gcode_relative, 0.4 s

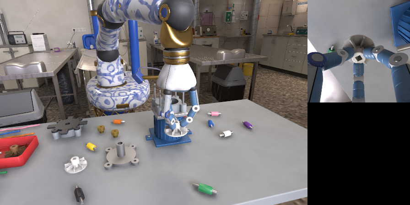R 665 144 935, 0 0 -100, -65 76 0, 16, tips 0 -17 146, 14 8 146, -14 8 146. Base. Camera 1085 -8 1160, -91 21 -36, 23 97 -3

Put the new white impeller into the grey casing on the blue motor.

G91 G1 X-51.3 Y10.8 Z80.3 A0.1 B-0.4 C-6.3 S1.1
M100 (thumb) 0.0 2.7 -0.6
M100 (index) -1.8 -1.3 -1.0
M100 (middle) 1.1 -1.1 -0.1
